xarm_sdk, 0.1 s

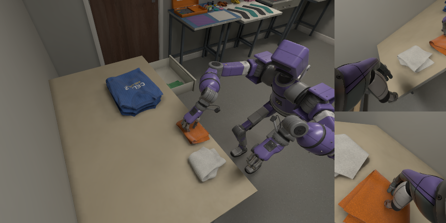R 701 -77 836, -6 0 -100, 100 -1 -6, 21, tips 15 29 124, 21 65 126, 4 65 126, -12 65 122. L 604 267 933, 0 0 -100, -100 0 0, 42, tips 15 -18 124, 21 -75 126, 4 -76 125, -13 -76 122. Base. Camera 1166 446 1697, -34 -59 -73, -87 48 2
right.set_servo_cartesian([701.1, -77.0, 835.8, -176.7, 0.1, 89.5])
right.set_gripper_position(185)
right.move_thumb(14.6, 29.1, 124.4)
right.move_index(20.5, 65.1, 125.7)
right.move_middle(4.3, 65.0, 125.7)
right.move_ring(-12.3, 65.3, 121.6)
left.set_servo_cartesian([604.0, 266.7, 932.6, -179.8, 0.0, -89.9])
left.set_gripper_position(371)
left.move_thumb(15.1, -18.4, 124.3)
left.move_index(20.8, -74.9, 125.6)
left.move_middle(3.8, -75.7, 125.4)
left.move_ring(-12.7, -76.3, 121.7)
base.move(0.0, 0.0, 0.0)

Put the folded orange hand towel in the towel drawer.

right.set_servo_cartesian([701.1, -77.0, 833.8, -176.7, 0.1, 89.5])
right.set_gripper_position(189)
right.move_thumb(14.5, 28.5, 125.0)
right.move_index(20.5, 65.0, 125.7)
right.move_middle(4.3, 65.1, 125.7)
right.move_ring(-12.4, 65.5, 121.7)
left.set_gripper_position(372)
left.move_thumb(15.3, -18.3, 124.3)
left.move_index(20.7, -75.0, 125.6)
left.move_middle(3.9, -75.8, 125.3)
left.move_ring(-12.8, -76.8, 121.7)
base.move(0.1, 0.0, 0.0)
